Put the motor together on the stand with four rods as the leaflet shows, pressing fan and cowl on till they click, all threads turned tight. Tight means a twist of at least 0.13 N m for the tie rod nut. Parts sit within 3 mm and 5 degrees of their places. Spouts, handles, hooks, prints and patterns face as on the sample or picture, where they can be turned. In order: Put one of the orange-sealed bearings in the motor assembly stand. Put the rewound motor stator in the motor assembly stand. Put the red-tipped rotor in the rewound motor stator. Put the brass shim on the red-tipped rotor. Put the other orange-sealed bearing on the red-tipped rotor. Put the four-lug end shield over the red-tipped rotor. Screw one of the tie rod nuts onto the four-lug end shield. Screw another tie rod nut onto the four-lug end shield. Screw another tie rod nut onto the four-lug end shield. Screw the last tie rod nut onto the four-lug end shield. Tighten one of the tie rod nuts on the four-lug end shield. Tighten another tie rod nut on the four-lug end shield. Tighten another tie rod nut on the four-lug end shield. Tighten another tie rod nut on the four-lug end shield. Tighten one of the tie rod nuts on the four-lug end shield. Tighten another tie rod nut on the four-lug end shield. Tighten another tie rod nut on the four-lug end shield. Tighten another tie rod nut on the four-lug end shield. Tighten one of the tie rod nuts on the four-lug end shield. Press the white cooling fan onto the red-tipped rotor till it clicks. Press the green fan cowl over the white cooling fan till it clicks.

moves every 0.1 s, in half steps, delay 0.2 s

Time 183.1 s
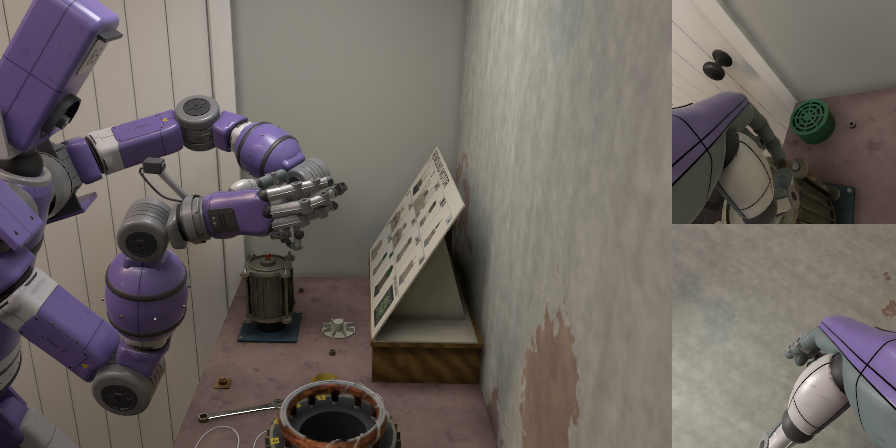C522 R485572464579483559559490420096t515488623i521606624m504606625r487607622e414655471 L470648587499600501558501419001t517466606i518443608m506456563r490458556e423579597

hold
hold
hold
hold
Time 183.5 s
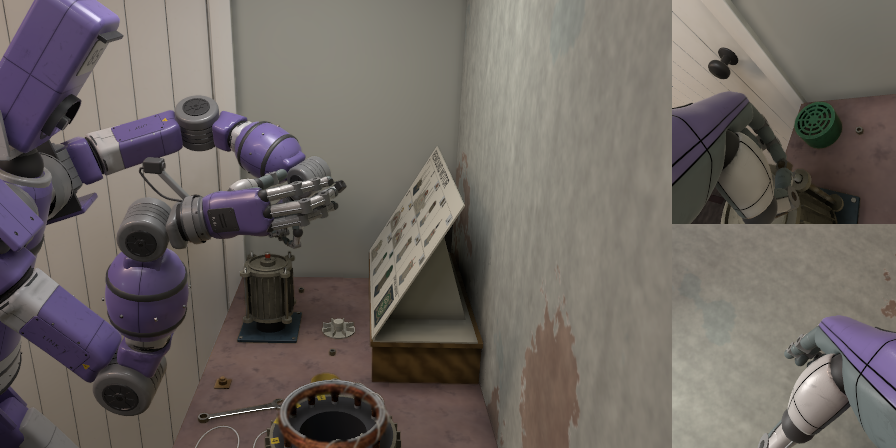C522 R485572464579483559559490420096t515488623i521606624m504606625r487607622e415655471 L469648589498600501561502421001t517466606i518443608m506456563r490458556e422579599

L500506500503500500500
L501514499504500502500
L503516497504500502500
L501516499503500503500
L500514500
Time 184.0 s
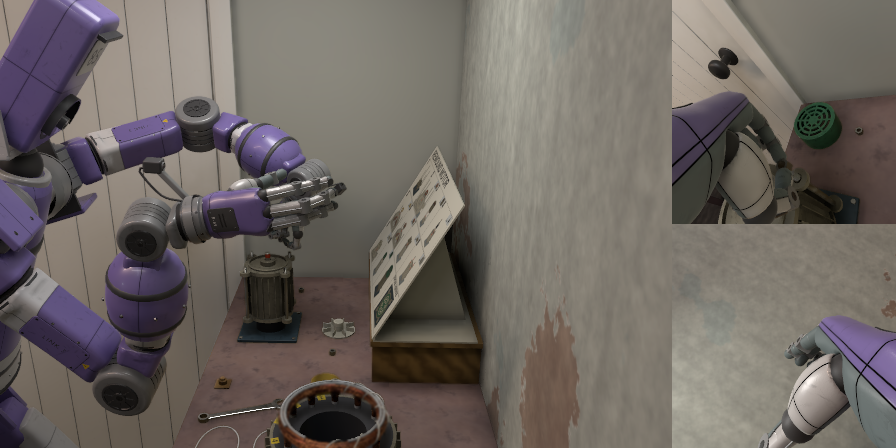C522 R485572464579482559559490419096t515488623i521606624m504606625r487607622e415655471 L469649589498600503561504421001t517466606i518443608m506456563r490458556e423580598

L500512500
L500514500
L500516500
L500510500
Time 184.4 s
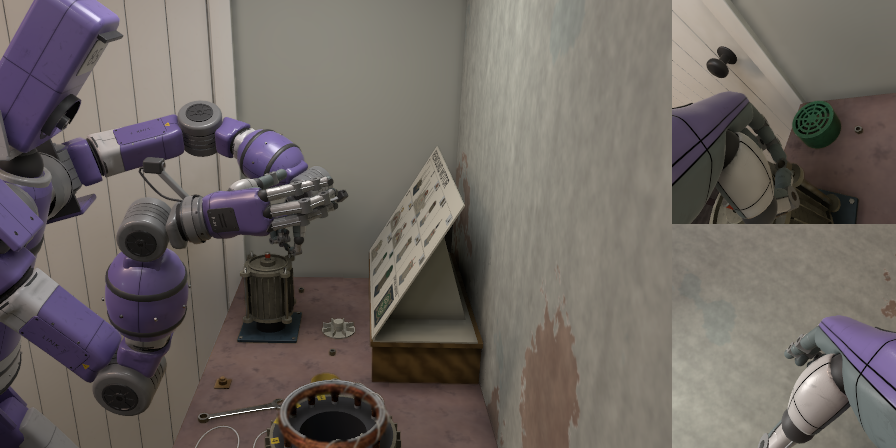C522 R485572464579482559559490420096t515488623i521606624m504606625r487607622e415655471 L470652589496600504561505421001t517466606i518443608m506456563r490458556e424582597

hold
hold
L501502501500524500500
L501502501500550500500
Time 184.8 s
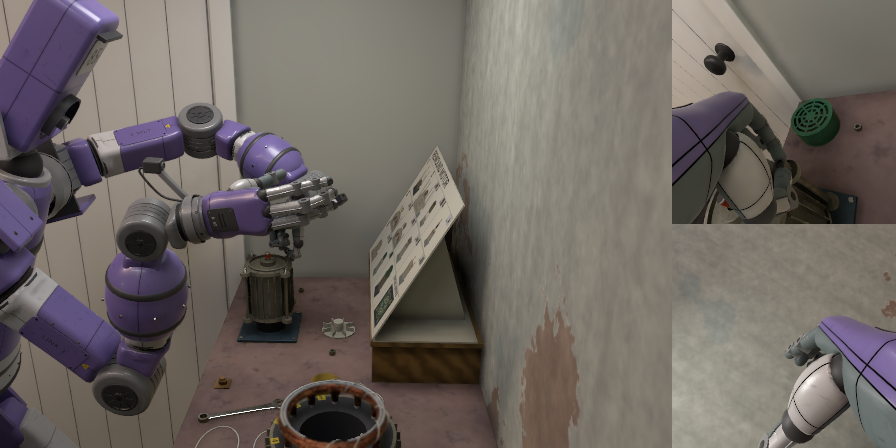C522 R485572464579482559559490420096t515488623i521606624m504606625r487607622e415655471 L469654589496600504561505421001t517465605i519443607m506456563r490458556e424583597

L500502503500576500500e475472532
L501502504500596500500
L500502503500608500500
L500502503500608500500e441496575
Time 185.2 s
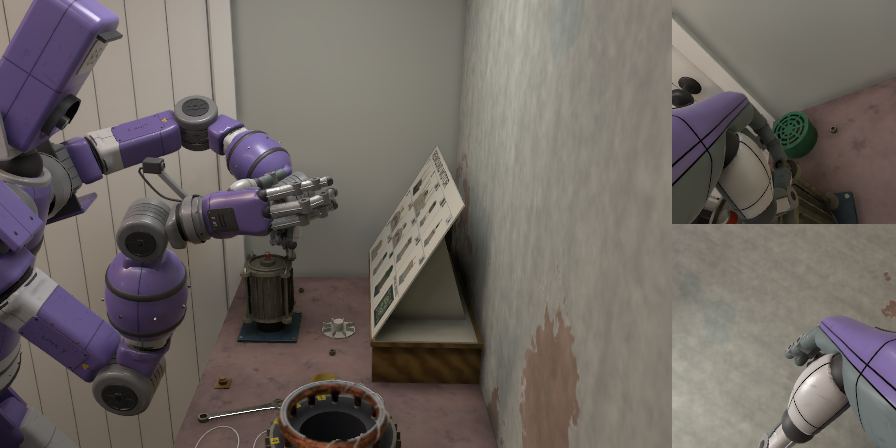C522 R485572464579482559559490420096t515488623i521606624m504606625r487607622e415655471 L470654590499600505523506403001t517465605i519443607m506456563r490458556e421580601

L503502503500610500500e431518587
L503502503500608500500e420532590
L503502503500606500500
L503502503500606500500
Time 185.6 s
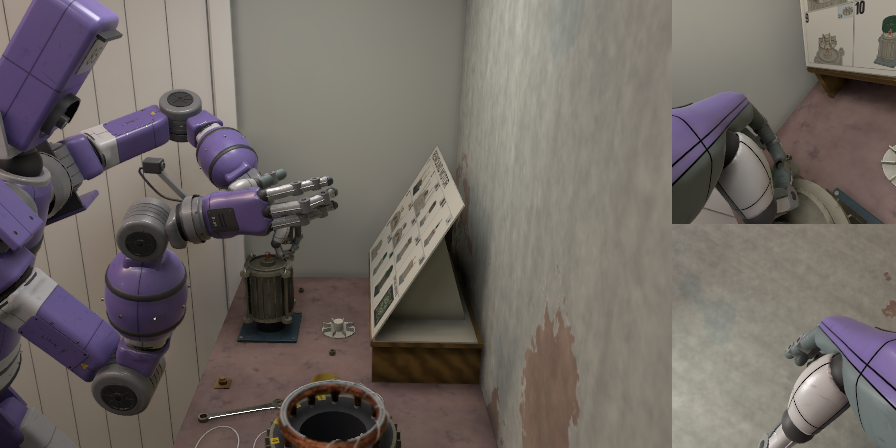C522 R485572464579482559559490420096t515488623i521606624m504606625r487607622e414655471 L470654590503600505445506417001t517465605i519443608m506456563r490458556e409578616

Re499498501 L503502503501606499500e408538560
L503502503500606500500
L503500503499592499500
L503500500499574499500
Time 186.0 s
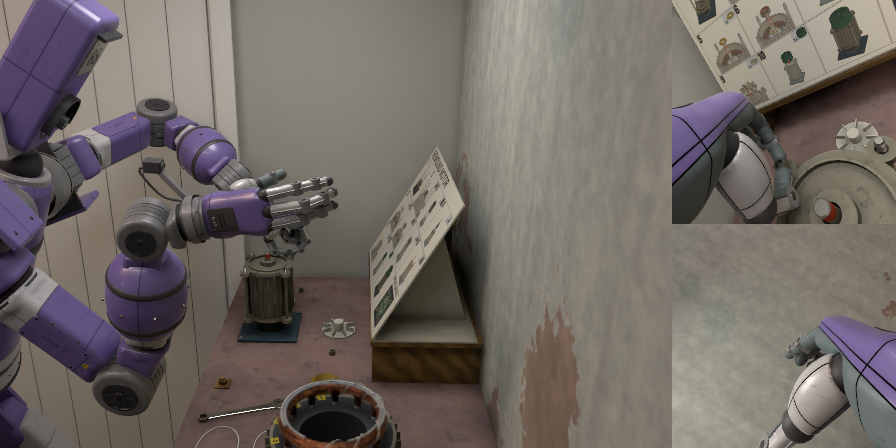C522 R485572464579482559559490420096t515488623i521606624m504606625r487607622e415655471 L470654590505600503402506480001t517465605i518443608m506456563r490458556e391585631

L503500500499566499500
L503500503500564500500
L503500503500562500500e504516499
L503500500500562500500e511530497
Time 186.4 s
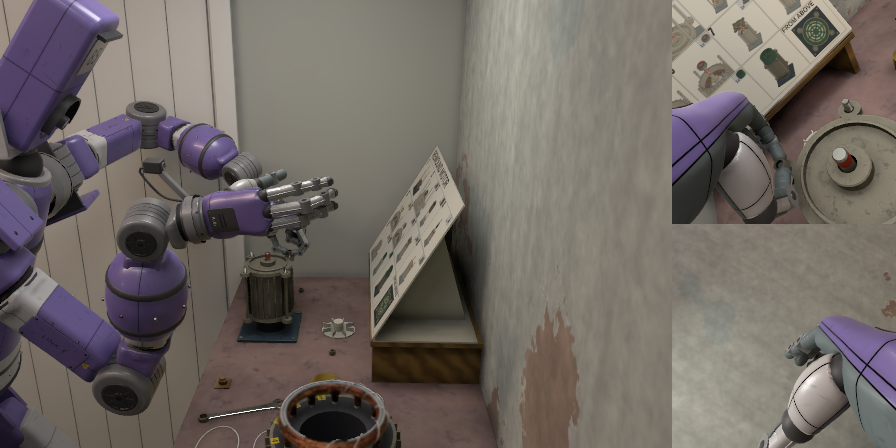C522 R485572464579483559559490420096t515488623i521606624m504606625r487607622e414655471 L471654590506600499406506535001t517465605i518443608m506456563r490458556e383587634

L503500500500564500500e521538493
L503502500500576500500e539542485
L503500500500588500500
L501500499500602500500
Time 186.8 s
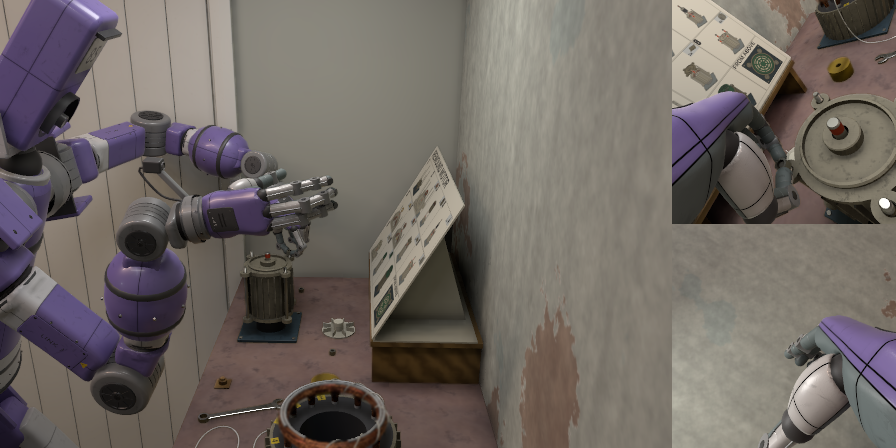C522 R485572464579482559559490420096t515488623i521606624m504606625r487607622e414655471 L471654590505600497432506574001t518465606i518443608m506456563r490458556e385592634

L501500499500608500500
L501500499501608501500e601510426
L501500499501608501500
L499500499503610503500e600496397
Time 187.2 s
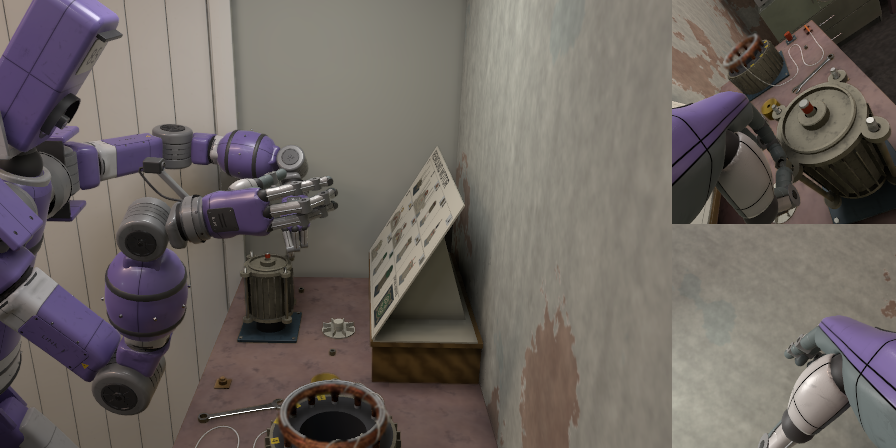C522 R485572464579483559558490419096t515488623i521606624m504606625r487607622e414655471 L471654589502600494500506600001t518465605i518443608m506456563r490458556e400599626

L499500499503610503500
L500500500504600502500
L497500500503586503500e547490419
L499500501503576503500e534472432
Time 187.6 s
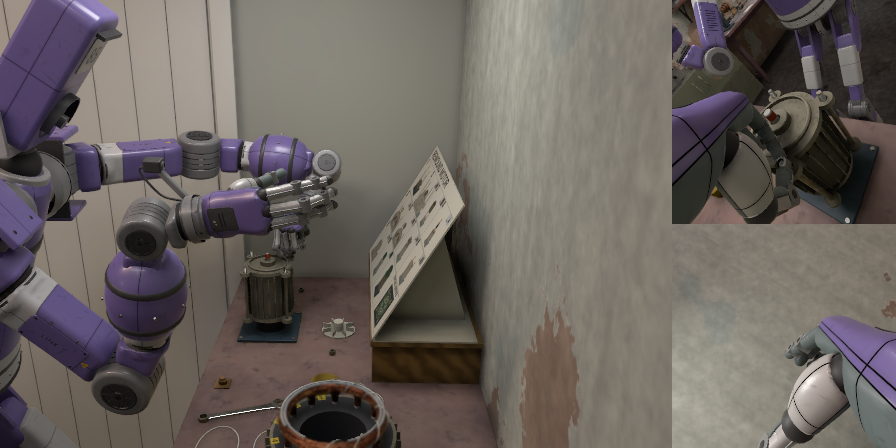C522 R485572464579482559558490419096t515488623i521606624m504606625r487607622e414655472 L471654588498600495571505570000t518464606i518442608m506456563r490458556e420599606

L499500501504568502500e524468450
L499500501503558500500t500496499i502508496m500499500r500499500
L500500503503538500500
hold
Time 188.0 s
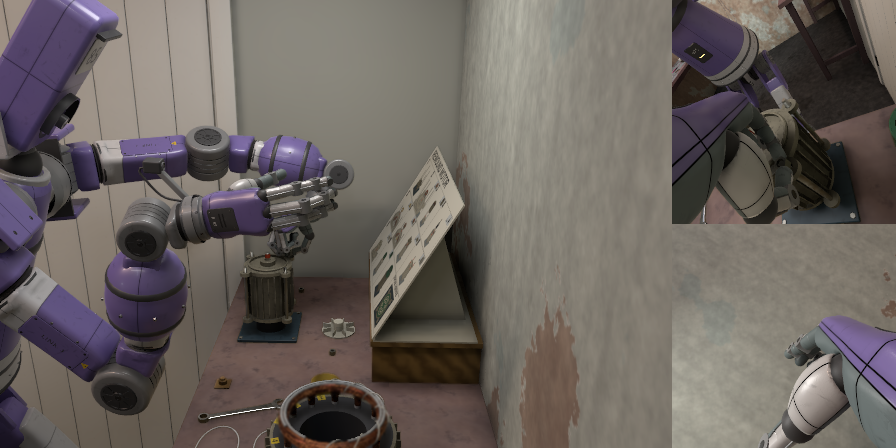C522 R485572464579482559558490419096t515488623i521606624m504606625r487607622e414655471 L470654588496600497597505524001t518464605i518442608m506456563r490458556e427595593

hold
L501498501t500497499i500507497
L501496501t500499500i500503499
L500496503501500499500t500501500i501500500
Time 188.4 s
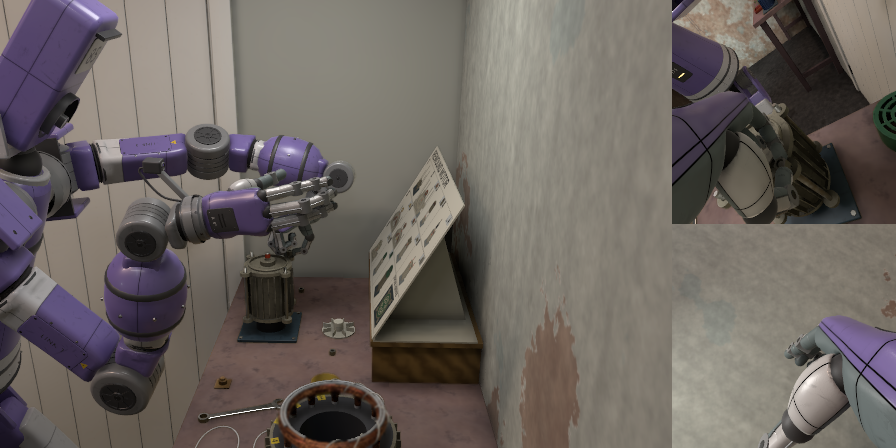C522 R485572464579482559559490420096t515488623i521606624m504606625r487607622e414655471 L470654588496600498599504513001t518465606i519442608m506455563r490457556e428593591

L500496503503500494500t500501500i501499500
L499494501504500493500t500502500i500498499
L499496501503496494500t500503501e491480514
L499498501500476497500t500504501i499497499
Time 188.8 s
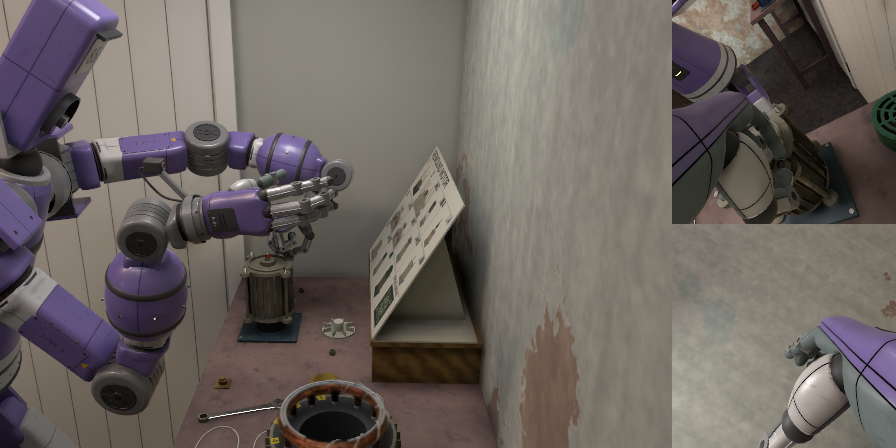C522 R485572464579482559559490420096t515488623i521606624m504606625r487607622e414655471 L470653588499600499599501513003t517466606i519440609m506455563r490457556e427592593

L500498500501452499500t500503500i499496500m500501502r500501502
L503498500500426500500t500501499m500501505r500502505
L503500500500404500500m500502507r500502506e472502552
L501502501499394501500m500501507r500502506
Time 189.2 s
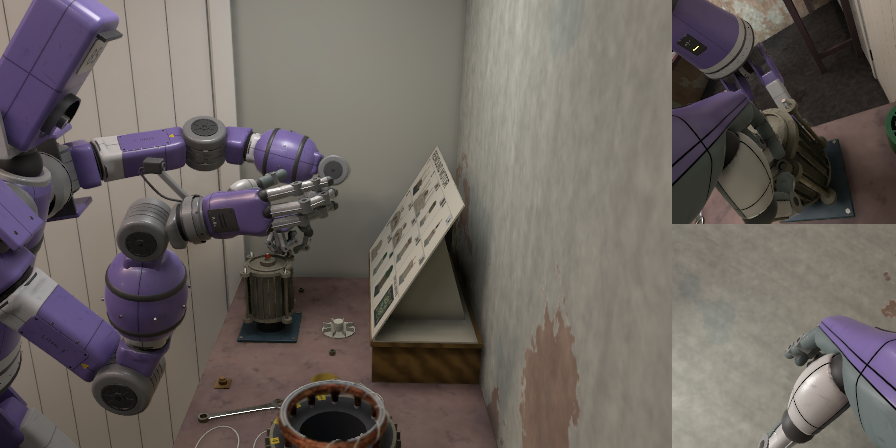C522 R485572464579482559559490420096t515488623i521606624m504606625r487607622e414655471 L471653588501600500593499537009t517470607i518437608m506456564r490458557e425590597

L501500501497392500500m500500506r500501505
L503498503499390499500
L503498503499392499500m500500502
L500498503499392499500m500500501r500500501
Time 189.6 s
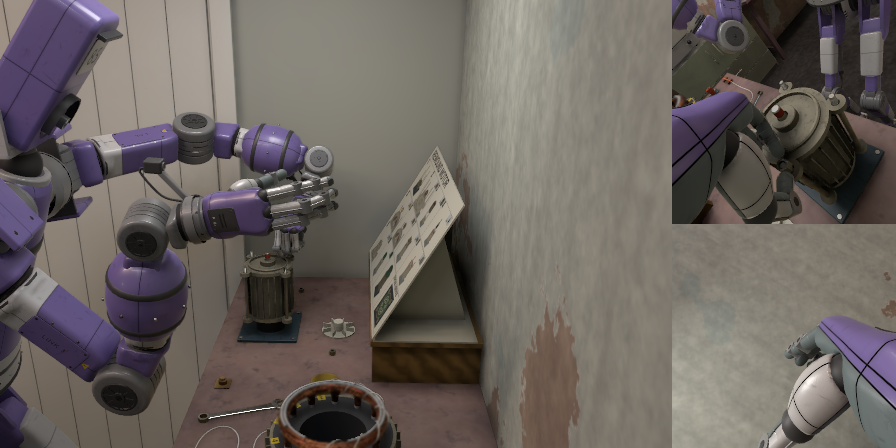C522 R485572464579482559559490420096t515488623i521606624m504606625r487607622e414655471 L471653589500600501540499592008t517470606i518436608m506457572r490460565e416590611

L499498501499392499500m500500501e412482564
L499500501497396497500
L500500503499402499500
L500500503499414499500
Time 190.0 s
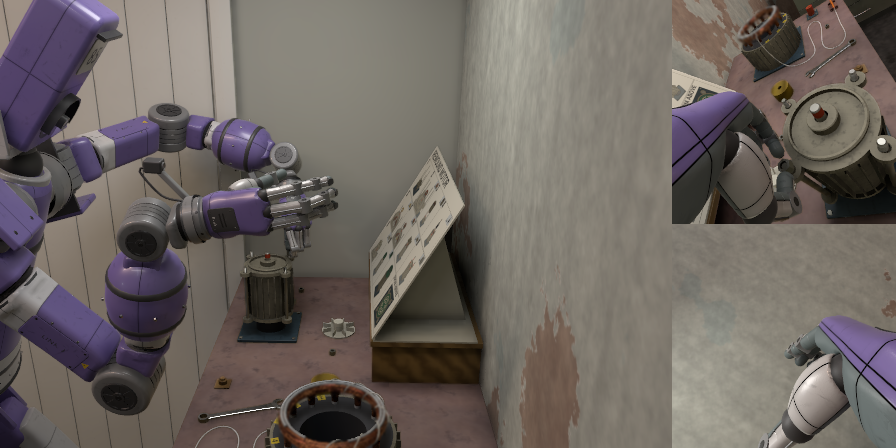C522 R485572464579482559559490420096t515488623i521606624m504606625r487607622e414655471 L471653589500600501463499593008t517470606i518436608m506457574r490460566e398587627

L500498500499428499500
L497500500499432499500e477484508
L497500500499434499500e481504509
L499500501499432499500e490522510
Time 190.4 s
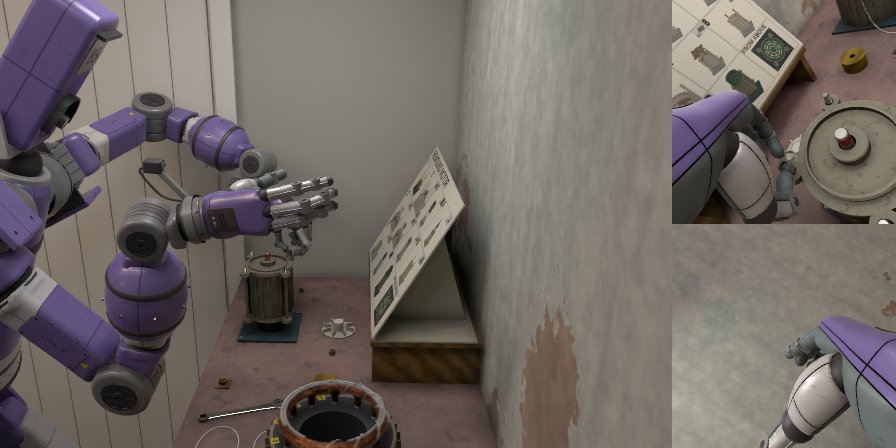C522 R485572464579482559559490420096t515488623i521606624m504606625r487607622e414655471 L471653590500600501416500555008t517470606i518436608m506457574r490460566e388582631

Re500500500 L500500500500430500500e500528506
Re500496500 L501498501500424500500e514528498
L500500503500408500500
L500500503499396499500
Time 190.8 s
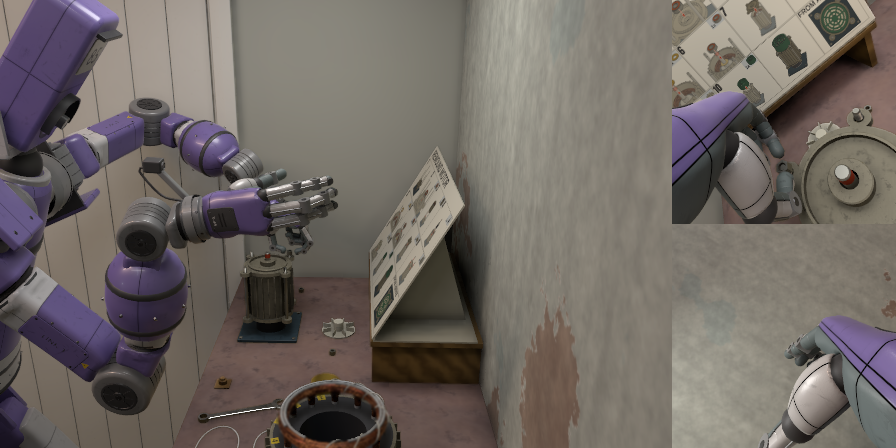C522 R485572464579482559559490420096t515488623i521606624m504606625r487607622e414655471 L471653590500600500400500507008t517470606i518436608m506457574r490460566e386585633

L500500500499390499500
L499500499500390500500e581490448
L499500499501392501500
L497500497501390501500t500501501e580488433
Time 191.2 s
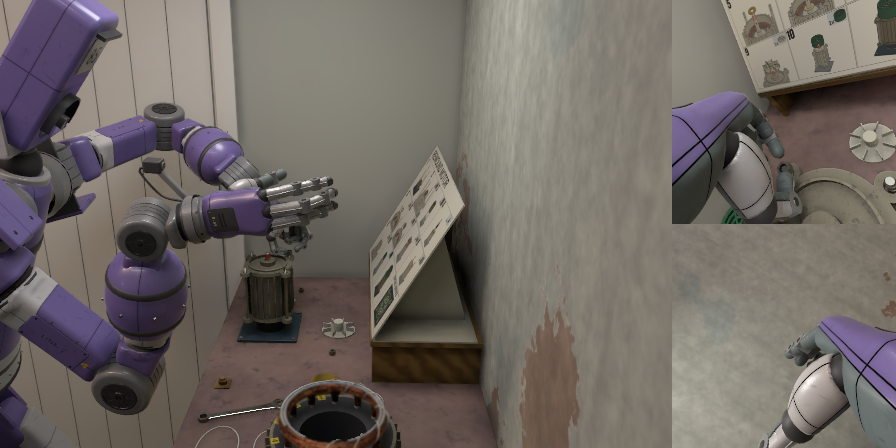C522 R485572464579483559558490419096t515488623i521606624m504606625r487607622e414655472 L470653590501600499422500437008t517470606i518436608m506457574r490460566e396587628

L497502497500390503500
L499500499501390501500e563502432
L497500497500392503500e553492433
L499500496499400501500e543480437
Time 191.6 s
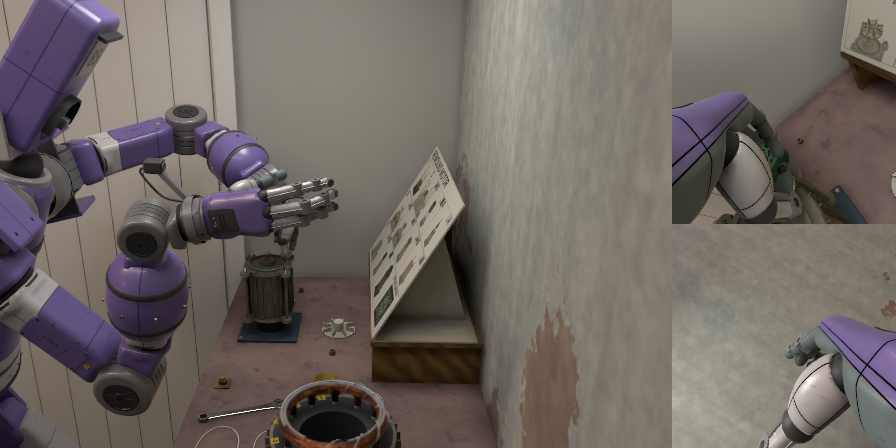C522 R485572464579483559558490419096t515488623i521606624m504606625r487607622e415655472 L470653590501600500493500400009t517470607i518436608m506457574r490460566e412586615

L500502497500422500500e530486453
L501498499501446499500e516486468
L500500500500474500500
hold
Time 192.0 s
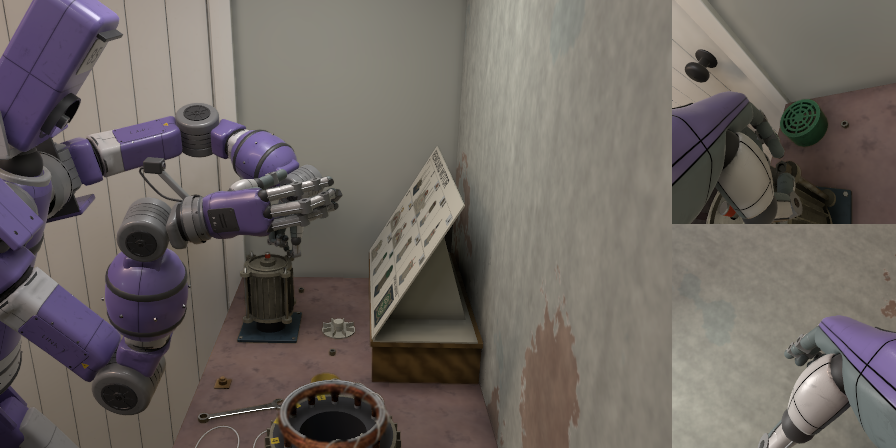C522 R485572464579482559558490419096t515488623i521606624m504606625r487607622e414655472 L470653589501600500556500417009t517470607i518436608m506457574r490460566e421584603

hold
L500500500500502500500t500498500i499502500
L500502500500504500500t500495500i500505500
L500504500500506500500
L500504500500506500500i501505500
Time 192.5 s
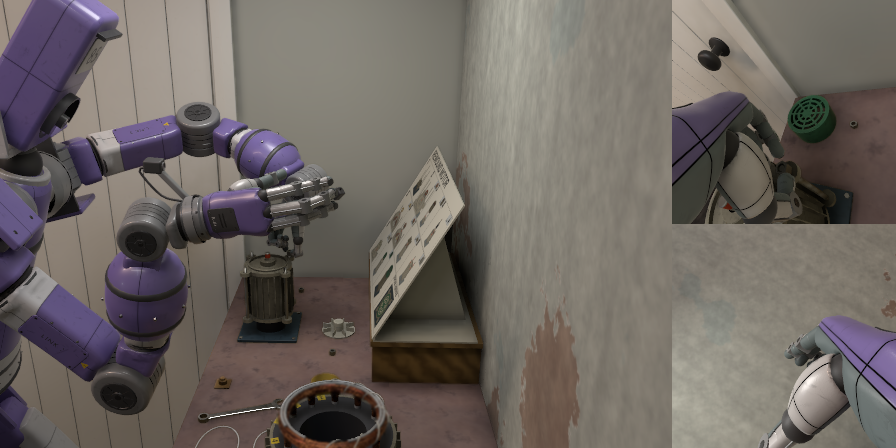C522 R485572464579482559559490420096t515488623i521606624m504606625r487607622e414655472 L470653589501600500561500421009t517470607i518436608m506457574r490460566e422583600

L500504500500506500500t500503500i501505500
L499502501500508500500i500505500
L500502503500526500500t500500499i500501499
L501500501500548500500t501496497i501503497m500500498r500499499
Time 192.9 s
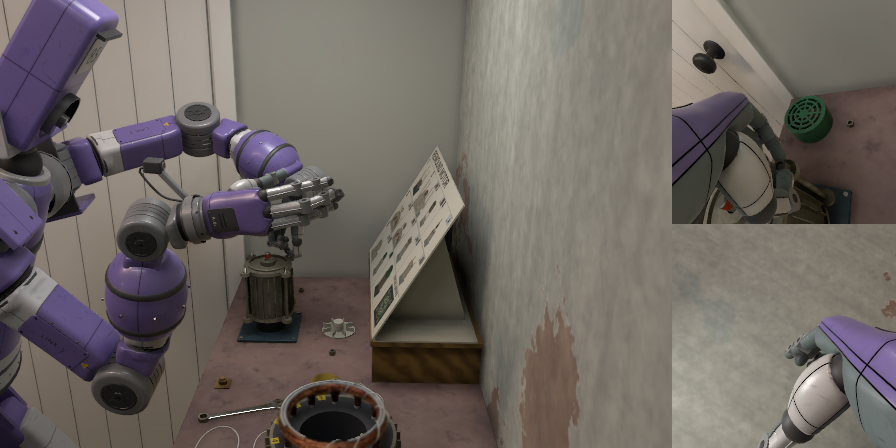C522 R485572464579482559559490420096t515488623i521606624m504606625r487607622e414655472 L470654589501600500557500418003t517467607i519442608m506457574r490460566e422583601

L501500501500574500500t501492496i501505496m500500497r500500497
L501500501500596500500i501507496m500500497e464474543
L501498501501606499500t500493498i501508497m500500497r500500497
L500498503500606500500m500500497r500500497
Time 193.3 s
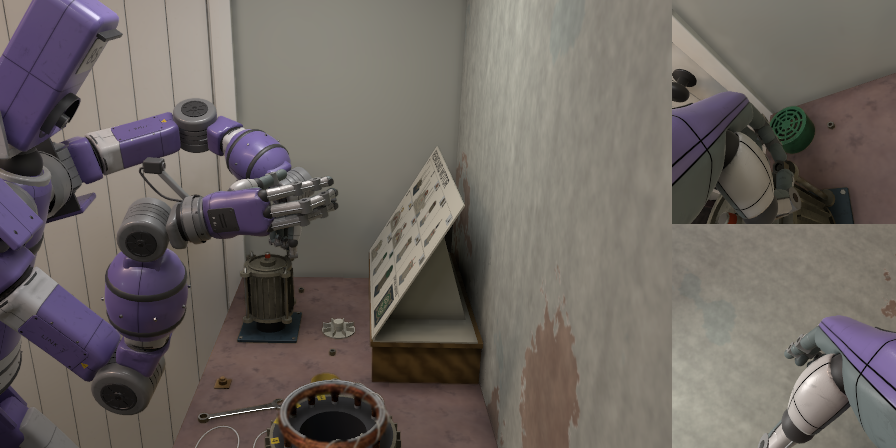C522 R485572464579482559559490420096t515488623i521606624m504606625r487607622e414655472 L470654590501600500526500404002t518467606i519443607m506457572r490460565e419581605

L501500501500608500500t500493497m500500497r500500497e432510573
L501500501500608500500m500500497r500500497
L501500501500606500500e419530571
L501498504500608500500m500500497r500499497
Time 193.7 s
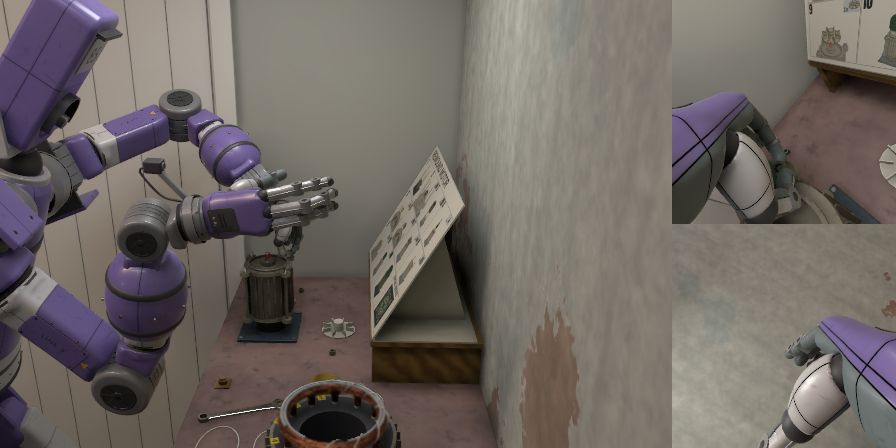C522 R485572464579482559559490420096t515488623i521606624m504606625r487607622e414655471 L470654590500600500449500414001t518466606i519444608m506457569r490460561e407579618

L501498504499602499500t499492497i501508496m500500497
L501498504499596499500
L503500506500586500500m500499498r500499499e460504522
L503500506500576500500
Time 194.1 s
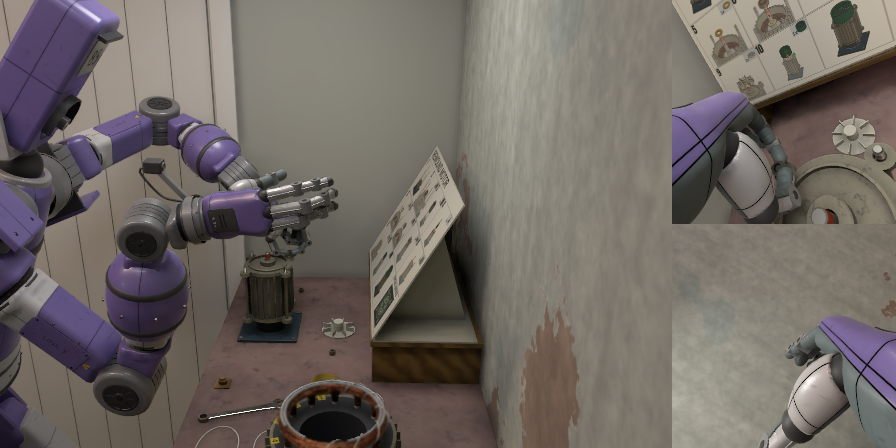C522 R485572464579483559559490420096t515488623i521606624m504606625r487607622e415655471 L471654589500600500403500475000t519466606i519445608m506456565r490459557e391585630

L504500507499570499500
L504500507497566500500m500499499r500499499
L506500506499568501500
L506500506499568501500
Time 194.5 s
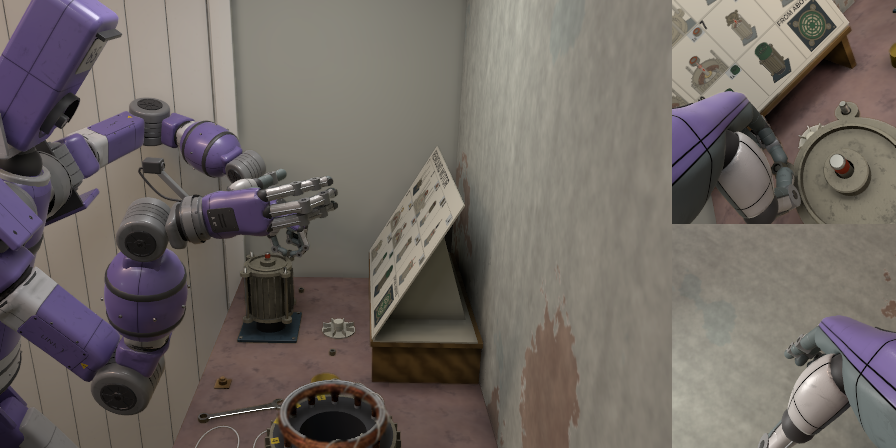C522 R485572464579482559559490420096t515488623i521606624m504606625r487607622e414655471 L471654589500600501406500534000t519465606i519445608m506455563r490458556e386585633

L506500506499576501500
L507500504499586501500
L507500504497596500500
L507500502497602500500e581518451
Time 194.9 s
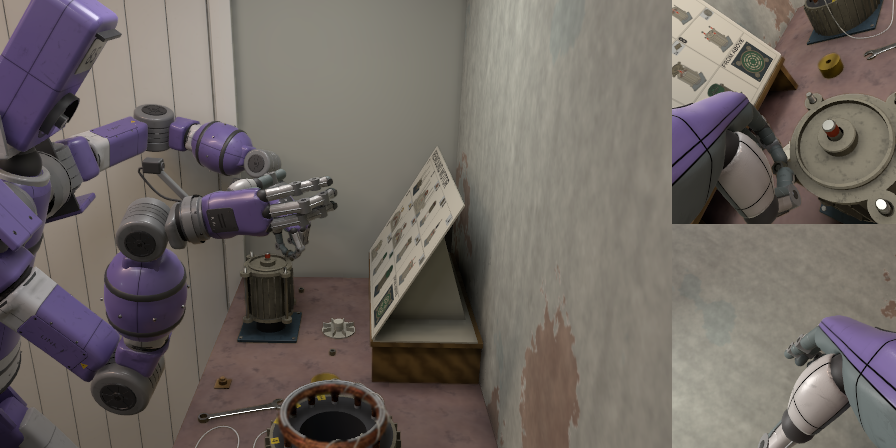C522 R485572464579482559559490419096t515488623i521606624m504606625r487607622e414655472 L470654589500600502436499577001t519465606i519445608m506455562r490457556e389589632

L507500502499604501500
L506498500500608503500
L504500499500608503500e590508412
L504502499501608501500
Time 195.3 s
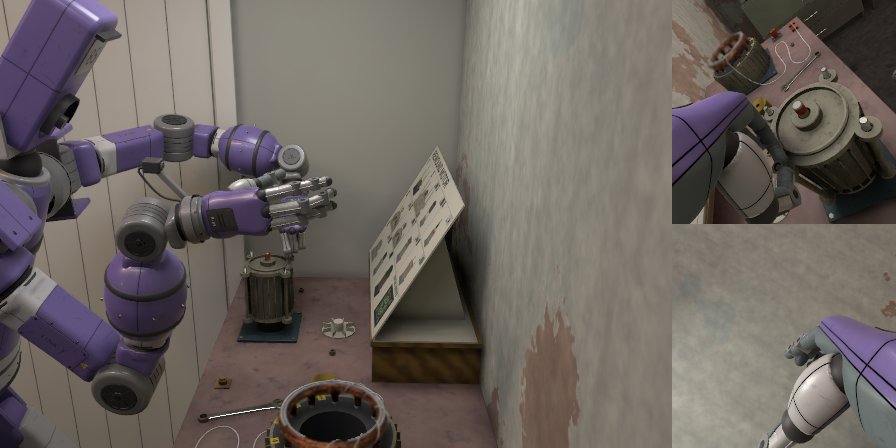C522 R485572464579483559559490419096t515488623i521606624m504606625r487607622e414655472 L470654589502600501506499600001t519465606i518444608m506455562r490457556e404594623

L503502497501608501500
L503502497503608503500t496494496i502509494e553500417
L502502496504602502500
L502502496503580500500
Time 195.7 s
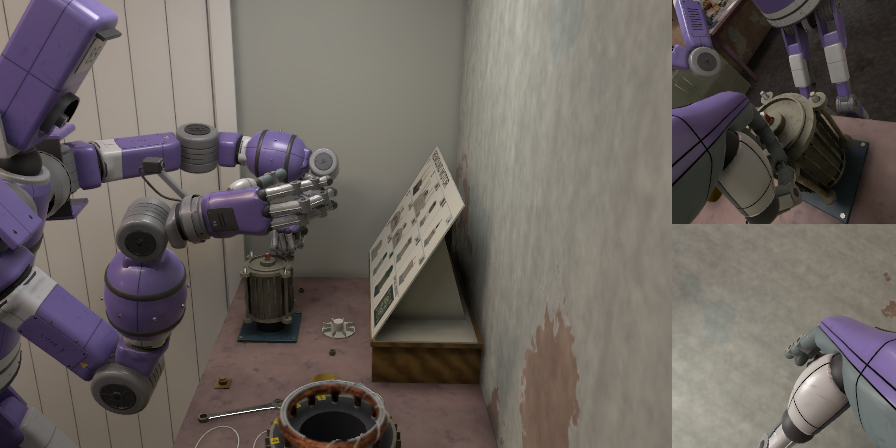C522 R485572464579482559558490419096t515488623i521606624m504606625r487607622e414655472 L470654589501600499576500566000t520465607i518444609m506455562r490457556e420595605

L502500496501556499500
L502500496501528499500
hold
hold
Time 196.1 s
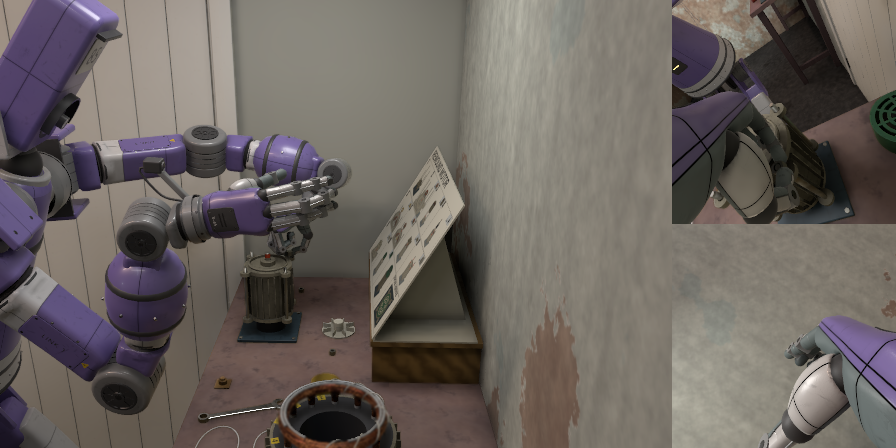C522 R485572464579482559559490420096t515488623i521606624m504606625r487607622e414655472 L470654589501600500599499511000t518465607i518444609m506455562r490457556e425594597

Lt500495497i502508495
L502496493t500498499i501503498
L502494493t500501500i499500500
L502492493499494501500t500501500i500499500
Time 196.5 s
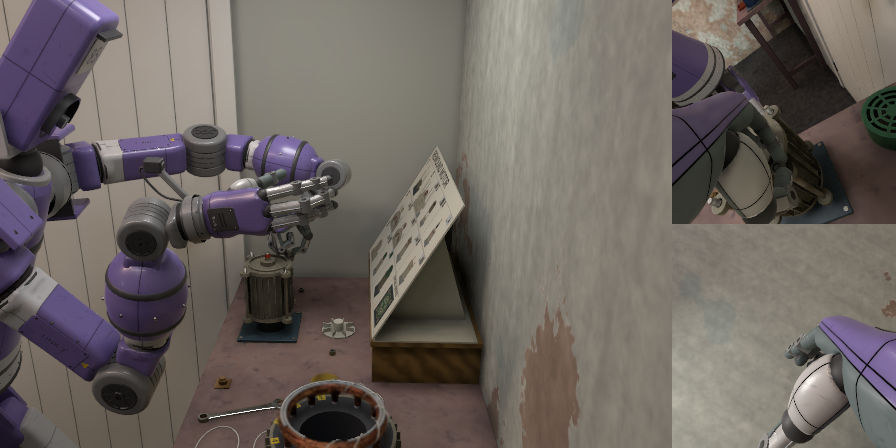C522 R485572464579482559559490420096t515488623i521606624m504606625r487607622e414655472 L470654590501600500600499507000t517465606i519444608m506455562r490457556e425594597

L502492493499476501500t500502500i500499500e503498497
L502494493500452503500t500503501i500499499e499500501
L502496496500422500500t500505500i499496498m500500501r500500501
L503498497500402500500t500505501i499494498m500501505r500502505
